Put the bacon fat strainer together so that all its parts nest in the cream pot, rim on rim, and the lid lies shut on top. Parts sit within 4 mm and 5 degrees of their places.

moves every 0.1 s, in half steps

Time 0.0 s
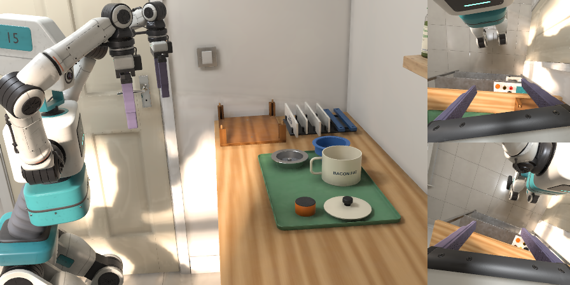C521 R439593533500600500478500598128e386561493 L450599626500600500478500598128e388560656

hold
B502500497
B508500489
B515500477
B523499466
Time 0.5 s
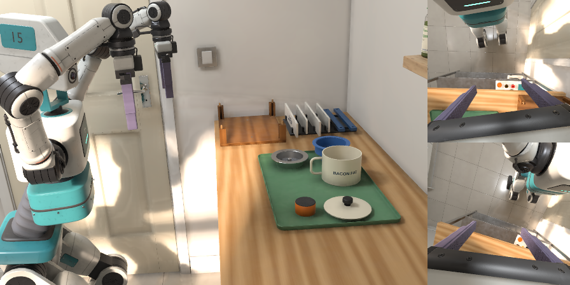C521 R440593530500600500483500599128e386561492 L456599621500600500483500599128e394560656

R500502498 L502502498 B529499456
B535498447
R500500498 B540498439
L500500498 B545497433
L500500498 B548497429
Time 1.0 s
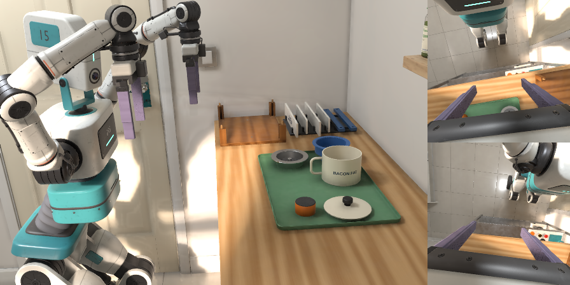C521 R445593512500600500506500600128e384561488 L482599598500600500506500600128e426560646

B550497426
B550496424
B550496424
L500500498 B549497426
B546497429
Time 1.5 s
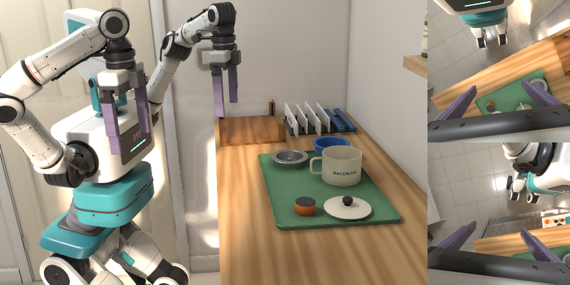C521 R446593491500600500532500595128e380561483 L504599564500600500531500595128e467560622

B543497435
B539498442
B533498450
B527499459
L498498502 B520499469
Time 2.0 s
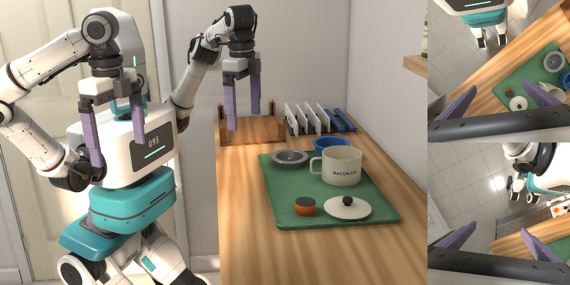C521 R442593473500600500552500585128e377561481 L515599531500600501552499585128e490560598

B513500480
R500500502 B506500491
R502500502 L500498504
hold
L500500500
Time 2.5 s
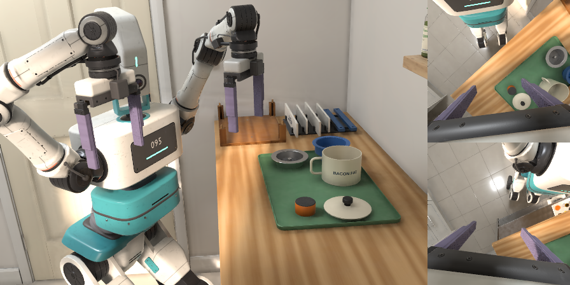C521 R442593471500600500554500584128e376561480 L516599528500600500554500584128e494560594

hold
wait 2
L521512521500502500460e524502528
L543524545500502500460e551506555
L558530562500504500460e560510568
L564532568500506500500e550512571
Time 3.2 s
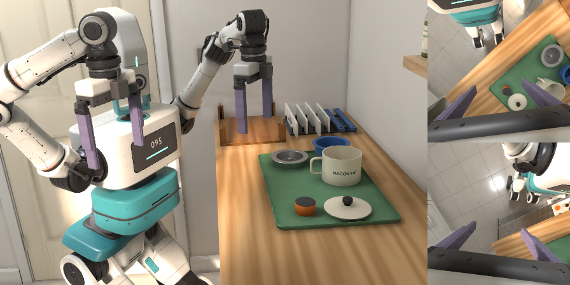C521 R442593471500600500554500584128e376561480 L524603536500600500556500583120e503561604

L566536570500506500460e540514571
L566536570500506500460e536516566
L568536570500506500466e532518562
L568538572500506500500e530520560
L566538570500506500500e528524556
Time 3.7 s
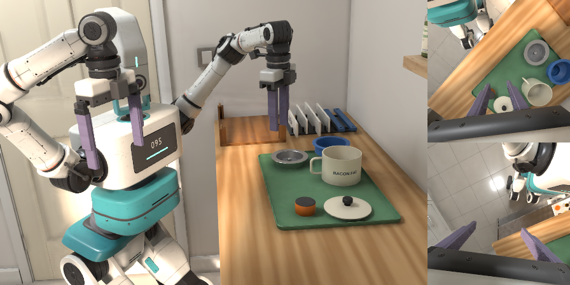C521 R442593471500600500554500584128e376561480 L542614556500600499561501579046e513566623

L566538570502506500500e525526552
L566538570502506498500e523528548
L566538570500506498500e521528547
L566540568500506500500e519530543
L566540568500506500500e518530537
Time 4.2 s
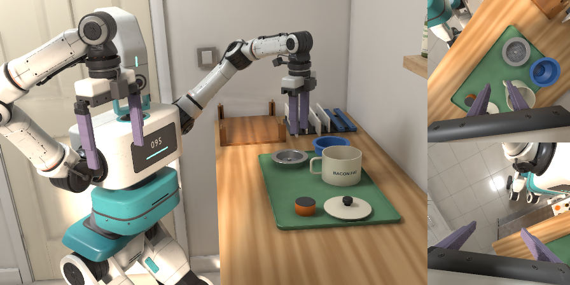C521 R442593471500600500554500584128e376561480 L560625576500600500565500576046e519574637

L566542568500506500500e522540535
L564542570502506498500e524546534
L564544568502506498500e520540529
L562546564e515532523
L549546551500502500500
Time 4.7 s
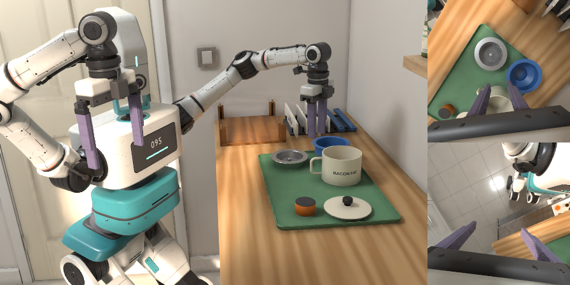C521 R442593471500600500554500584128e376561480 L576635593500600500569500572046e525585645

L534538536500504500500
L517520519
L506506504
hold
hold
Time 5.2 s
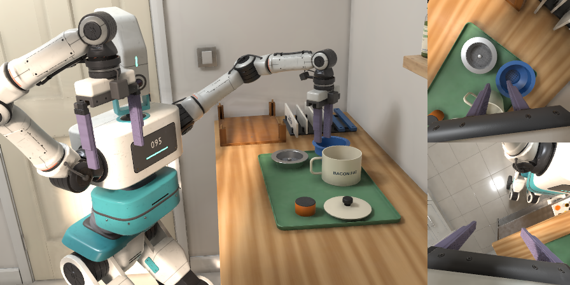C521 R442593471500600500554500584128e376561480 L583642600500600500571500571046e526588647

hold
hold
L496522498
L494542496e507526516
L498542498500500498500e509532517
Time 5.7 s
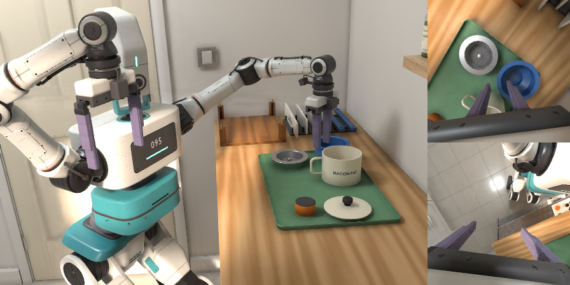C521 R442593471500600500554500584128e376561480 L582648599500600500571500571046e527591649

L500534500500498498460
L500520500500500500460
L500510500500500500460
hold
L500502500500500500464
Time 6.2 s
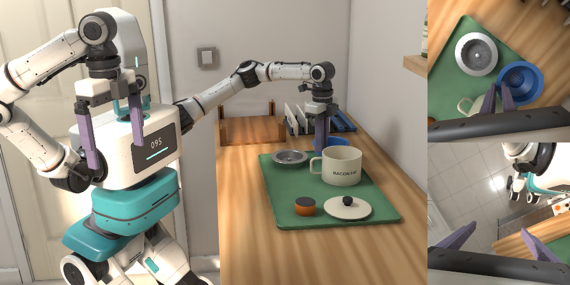C521 R442593471500600500554500584128e376561480 L582652599501600500570499571013e527594650

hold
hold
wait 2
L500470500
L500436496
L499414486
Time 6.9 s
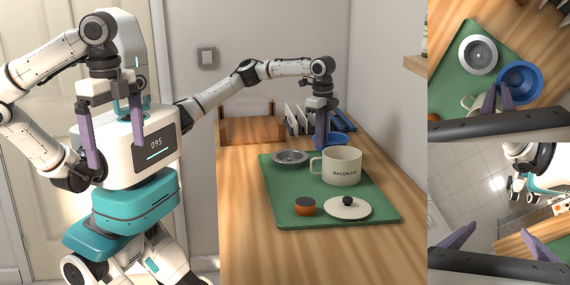C521 R442593471500600500554500584128e376561480 L582645599500600500570500571014e527592649

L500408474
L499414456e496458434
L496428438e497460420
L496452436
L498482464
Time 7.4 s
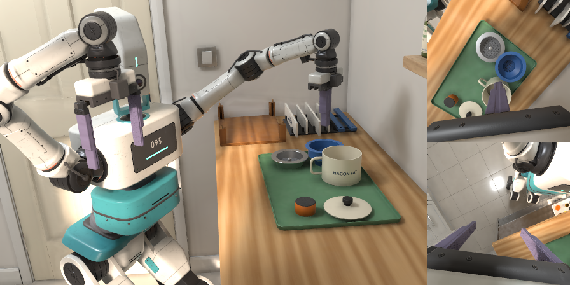C521 R442593471500600500554500584128e376561480 L582625587501600500570500571000e527582631

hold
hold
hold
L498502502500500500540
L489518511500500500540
